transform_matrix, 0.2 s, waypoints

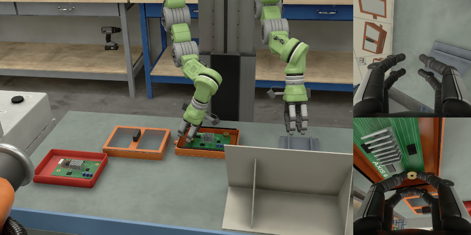R 493 -77 47, -8 -34 -94, 97 -23 0, 16, tips 18 -16 146, 18 16 146, -18 5 143, -18 -7 143. L 549 302 140, 37 8 -93, -91 -18 -37, 27, tips 18 21 146, 18 -21 147, -18 -21 147, -18 21 146. Base. Camera 1821 212 917, -84 -20 -50, -21 98 -5
right matrix: 0.218 0.973 -0.077 0.493 0.912 -0.231 -0.338 -0.077 -0.346 0.003 -0.938 0.047; gripper: 0.016; thumb: 0.018 -0.016 0.146; index: 0.018 0.016 0.146; middle: -0.018 0.005 0.143; ring: -0.018 -0.007 0.143
left matrix: 0.196 -0.910 0.365 0.549 -0.981 -0.179 0.082 0.302 -0.009 -0.374 -0.927 0.140; gripper: 0.027; thumb: 0.018 0.021 0.146; index: 0.018 -0.021 0.147; middle: -0.018 -0.021 0.147; ring: -0.018 0.021 0.146
base: 0.000 0.000 0.000

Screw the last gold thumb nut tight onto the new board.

right matrix: 0.603 0.768 -0.216 0.487 0.722 -0.641 -0.262 -0.073 -0.340 0.002 -0.941 0.047; gripper: 0.001; thumb: 0.019 -0.003 0.141; index: 0.018 0.001 0.140; middle: -0.018 -0.001 0.140; ring: -0.018 -0.002 0.141
left matrix: 0.196 -0.910 0.365 0.549 -0.981 -0.179 0.081 0.302 -0.009 -0.374 -0.928 0.140; gripper: 0.026; index: 0.018 -0.021 0.146; middle: -0.018 -0.022 0.147; ring: -0.018 0.022 0.146
